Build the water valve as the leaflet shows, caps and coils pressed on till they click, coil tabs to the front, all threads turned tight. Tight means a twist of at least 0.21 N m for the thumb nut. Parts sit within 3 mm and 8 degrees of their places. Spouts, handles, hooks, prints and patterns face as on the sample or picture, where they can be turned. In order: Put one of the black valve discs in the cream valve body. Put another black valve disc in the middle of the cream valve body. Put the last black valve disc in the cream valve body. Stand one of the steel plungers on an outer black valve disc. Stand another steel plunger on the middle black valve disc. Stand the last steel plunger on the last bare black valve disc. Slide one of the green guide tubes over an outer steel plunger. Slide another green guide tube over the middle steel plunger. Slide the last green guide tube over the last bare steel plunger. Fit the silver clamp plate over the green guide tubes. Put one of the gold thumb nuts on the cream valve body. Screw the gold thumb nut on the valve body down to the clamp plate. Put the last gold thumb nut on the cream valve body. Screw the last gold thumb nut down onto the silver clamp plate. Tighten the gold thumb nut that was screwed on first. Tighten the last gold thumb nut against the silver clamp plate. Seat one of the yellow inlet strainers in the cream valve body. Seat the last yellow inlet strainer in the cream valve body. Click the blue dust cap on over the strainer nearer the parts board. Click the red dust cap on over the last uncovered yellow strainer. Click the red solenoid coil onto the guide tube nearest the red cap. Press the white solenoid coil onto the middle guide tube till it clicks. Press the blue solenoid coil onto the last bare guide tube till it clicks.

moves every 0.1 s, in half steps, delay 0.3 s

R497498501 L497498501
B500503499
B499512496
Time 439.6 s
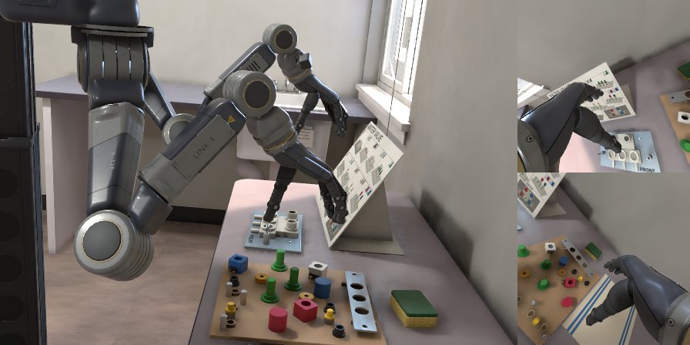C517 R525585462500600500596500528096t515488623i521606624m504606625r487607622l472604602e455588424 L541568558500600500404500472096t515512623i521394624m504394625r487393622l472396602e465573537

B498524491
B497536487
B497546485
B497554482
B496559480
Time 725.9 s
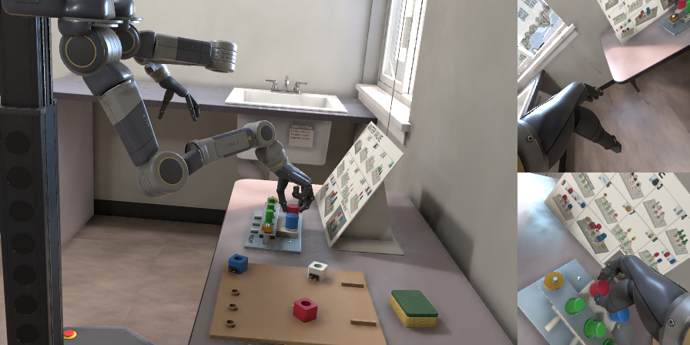C517 R532628590503600501596497527025t515526624i524566625m505566624r490543557l478542552e453592525 L436593699500600500401500489096t515512623i521394624m504394625r487393622l472396602e472537662

R498534495
R498528495t506545478i496479493m500480492
R498518495
R498510495
R498504495
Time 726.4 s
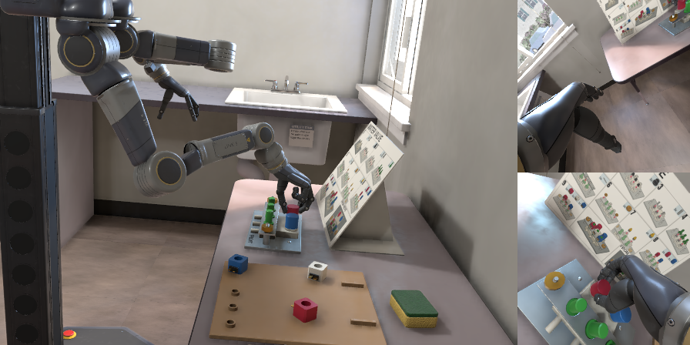C517 R532629590504600501596496527024t515526624i525565624m505566623r490543556l478542551e453592525 L436593699500600500401500489096t515512623i521394624m504394625r487393622l472396602e473537661

R498498495
R498496495
R498496495
hold
hold
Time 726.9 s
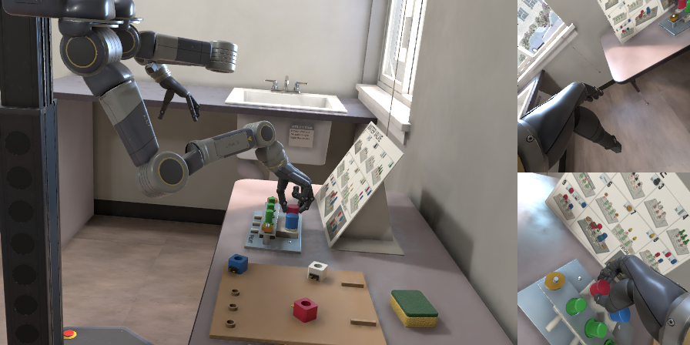C517 R532629590502600501596498527024t515527624i524565625m505566624r490543556l478542551e453592525 L436593699500600500401500489096t515512623i521394624m504394625r487393622l472396602e472537662

hold
R500494496
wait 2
R500496496t504535486i497483494m501483493
Rt501512497i499494498m500494498
Rt500499500i500501500m500501500
R498498495t500498500i500502500m499502500
Rt500498500i500503500m500503500
Rt500497500i500503500m500504500
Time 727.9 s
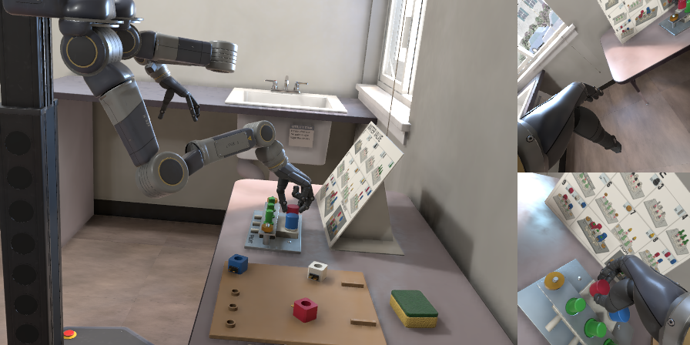C517 R532628590502600501596498527026t515526625i525567625m505567625r490543556l478542551e453592525 L436593699500600500401500489096t515512623i521394624m504394625r487393622l472396602e472537662

Rt500494500i499506500m501507501r500498504l501498502
Rt500496500m501504501r500499503l501497503
R498496499i499502500m501500500r500498507l500498505
R498480499
R498462493501502498500t500501500m501499500r500500504l500500503
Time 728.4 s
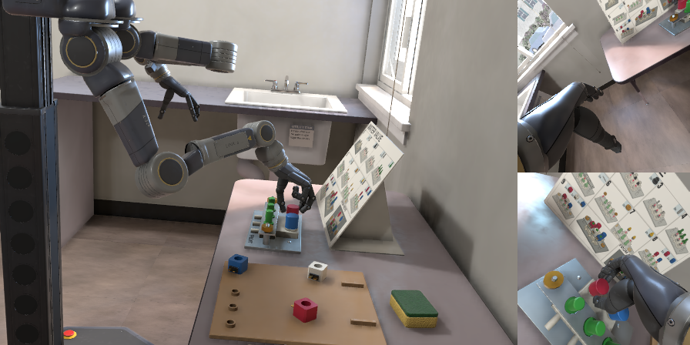C517 R532628590502600500596498527038t515520625i524573626m505574625r490542558l479540552e453592525 L436593698500600500401500489096t515512623i521394624m504394625r487393622l472396602e472537662

R499464461500514500500i500499500r500500502e501498485
R500474425500526500500t500496500i500503500m500504500r500500502l501500502e486506475
R500486402500530500500i500504500m500504500
R500494391499530502500l500500502
R499500389499530502500r500500501l500500501
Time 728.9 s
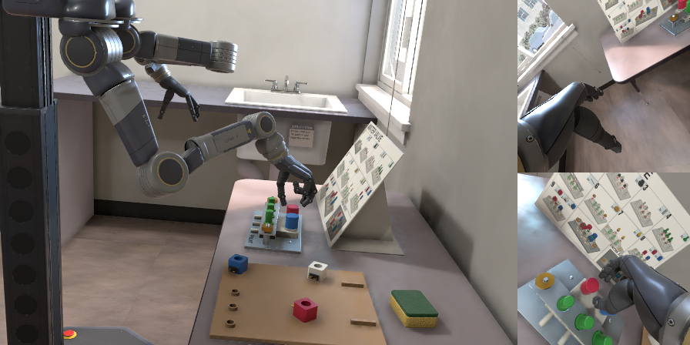C517 R532622584502600500598498519039t515520625i524574626m506574625r490541564l478539557e454592524 L436593699500600500401500489096t515512623i521394624m504394625r487393622l472396602e472537662

R499500389500532500500
R499500389500532500500
R501500389499530502500e477506483
R500500391499530502500e483502483
R501498389500532500500e484502486
